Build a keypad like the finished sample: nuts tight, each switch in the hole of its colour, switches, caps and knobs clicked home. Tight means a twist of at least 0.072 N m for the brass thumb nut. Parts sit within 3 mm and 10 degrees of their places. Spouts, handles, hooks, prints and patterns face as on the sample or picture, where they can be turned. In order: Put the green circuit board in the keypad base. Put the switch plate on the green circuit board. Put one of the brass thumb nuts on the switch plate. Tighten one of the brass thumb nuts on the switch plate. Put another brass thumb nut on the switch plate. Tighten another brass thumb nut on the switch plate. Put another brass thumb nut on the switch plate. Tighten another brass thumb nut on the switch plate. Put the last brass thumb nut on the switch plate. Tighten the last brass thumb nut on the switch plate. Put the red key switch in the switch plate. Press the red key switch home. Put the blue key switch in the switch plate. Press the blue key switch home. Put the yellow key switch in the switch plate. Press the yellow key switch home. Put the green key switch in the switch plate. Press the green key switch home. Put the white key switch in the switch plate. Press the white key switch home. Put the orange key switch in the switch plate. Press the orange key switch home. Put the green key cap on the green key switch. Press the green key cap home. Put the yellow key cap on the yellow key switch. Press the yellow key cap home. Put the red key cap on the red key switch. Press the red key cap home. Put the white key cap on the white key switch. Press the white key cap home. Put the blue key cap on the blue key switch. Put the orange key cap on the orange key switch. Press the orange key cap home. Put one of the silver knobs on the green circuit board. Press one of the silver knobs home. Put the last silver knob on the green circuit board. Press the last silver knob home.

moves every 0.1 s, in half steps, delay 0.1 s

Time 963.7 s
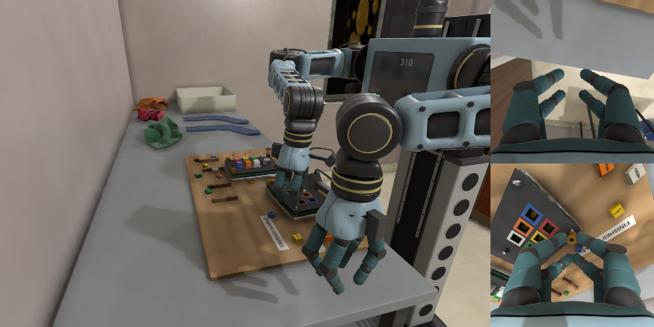C523 R527583396494600502459499409010t518486630i519513630m481506630r481494630e530517471 L535577330500600500591500542021t519519631i519481631m481481631r481519631e611509319

R502504502
hold
hold
hold
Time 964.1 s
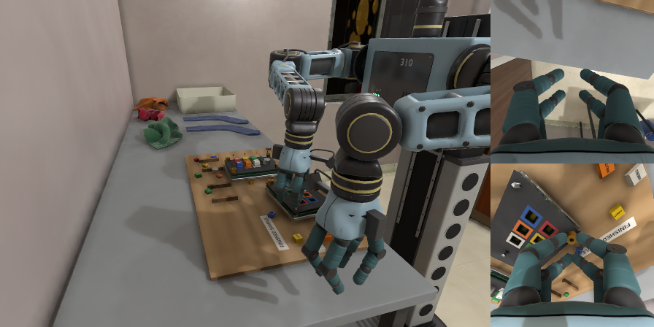C523 R527584396494600502459499409010t518486630i519513630m481506630r481494630e530517470 L535577330500600500591500542021t519519631i519481631m481481631r481519631e611509319

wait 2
R500500502
R500504502
R500508502
R502512502
R502512504
hold
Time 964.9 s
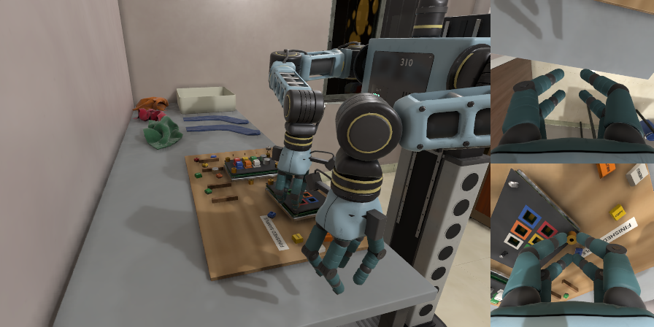C523 R527585395494600502459499409010t518486630i519513630m481506630r481494630e530518470 L535577330500600500591500542021t519519631i519481631m481481631r481519631e611509319

hold
R500500502
hold
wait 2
R503500508500536500500
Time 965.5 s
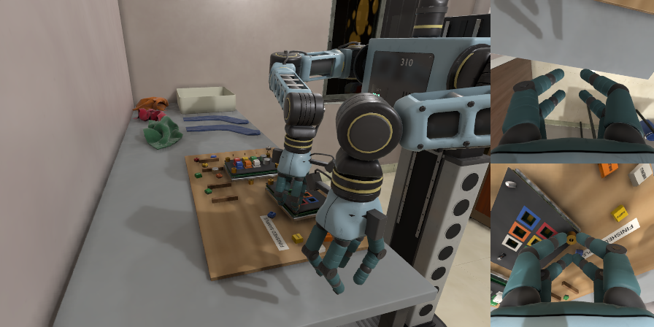C523 R527586396494600502459499409010t518486630i519512630m481506630r481494630e530518470 L535577330500600500591500542021t519519631i519481631m481481631r481519631e611509319

R507500512500574500500
R511500515500610500500
R513500515500628500500
R517500513500638500500
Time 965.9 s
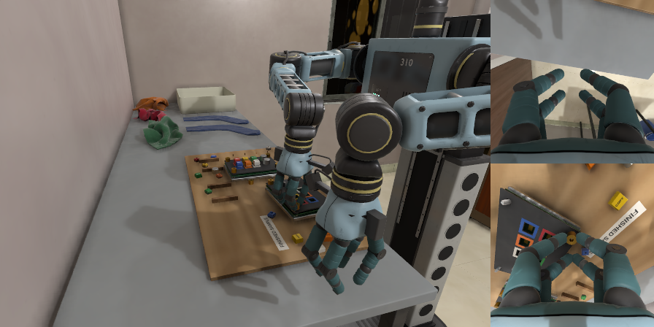C523 R528586397496600504425500433010t518486630i519512630m481506630r481494630e530519471 L535577330500600500591500542021t519519631i519481631m481481631r481519631e611509319

R519498511500640500500
R521498507500642500500
R520498503500640500500
R520500499500640500500
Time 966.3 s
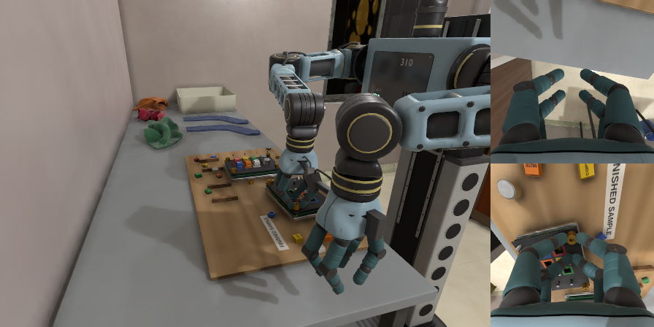C523 R531586398500600506400500507010t518486630i519513630m481506630r481494630e530519471 L535577330500600500591500542021t519519631i519481631m481481631r481519631e611509319

R520500495500640500500
R517500491500642500500
R515500489500642500500
R511498485500642500500
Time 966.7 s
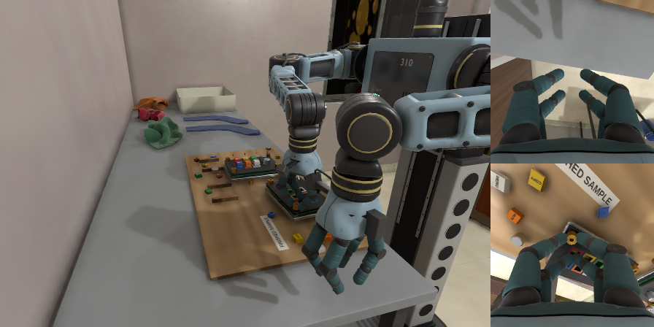C523 R534586397505600504436500577010t518486630i519513630m481506630r481494630e530520471 L535577330500600500591500542021t519519631i519481631m481481631r481519631e611509319

R509498483500640500500
R505498484500640500500
R501500484500640500500
R497500484500642500500
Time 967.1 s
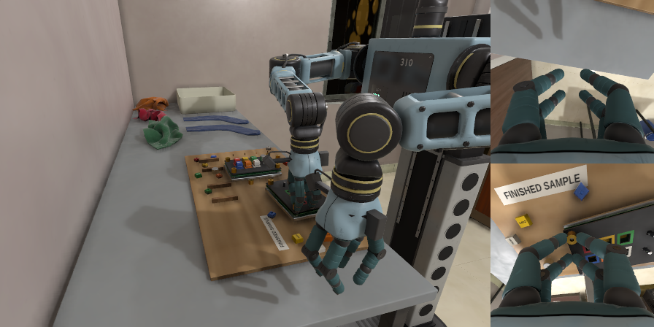C523 R535586394506600499511500599010t518486630i519513630m481506630r481494630e530521470 L535577330500600500591500542021t519519631i519481631m481481631r481519631e611509319

R493500484500642500500
R489498487500642500500
R487498489500640500500
R485498493500640500500
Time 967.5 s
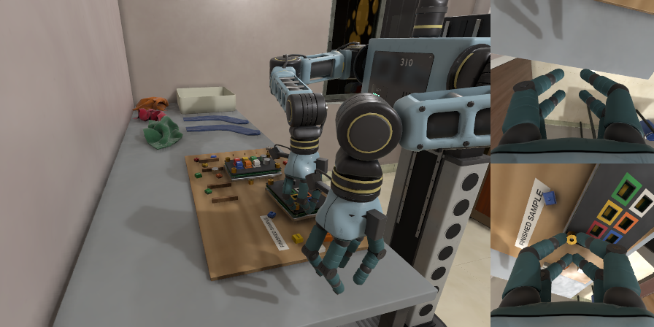C523 R533586391504600495580500560010t518486630i519513630m481506630r481494630e531521470 L535577330500600500591500542021t519519631i519481631m481481631r481519631e611509319

R484498497500642502500
R482498501500642500500
R482500503500642500500
R482500507500642500500
